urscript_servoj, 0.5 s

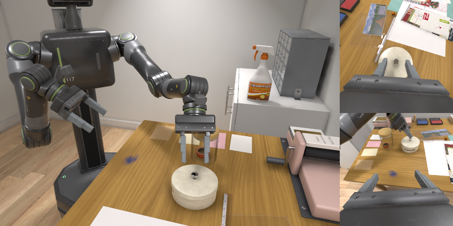R joints 42 5 114 43 -105 165, 574 -58 170, 45 64 -62, 82 -57 0, 104. L joints 69 11 42 -150 72 -24, 827 142 109, 55 -33 -77, -52 -85 -1, 51. Torso joints 546. Camera 1253 -177 498, -79 44 -43, 49 87 0
servoj([0.7302, 0.0870, 1.9932, 0.7588, -1.8354, 2.8797]) # right
rq_move(15) # right
servoj([1.1972, 0.2005, 0.7278, -2.6213, 1.2573, -0.4227]) # left
rq_move(138) # left
set_torso([0.546])

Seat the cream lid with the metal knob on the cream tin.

servoj([0.7300, 0.0874, 1.9921, 0.7586, -1.8347, 2.8791]) # right
servoj([1.2063, 0.2481, 0.9232, -2.6028, 1.4512, -0.3456]) # left
rq_move(94) # left
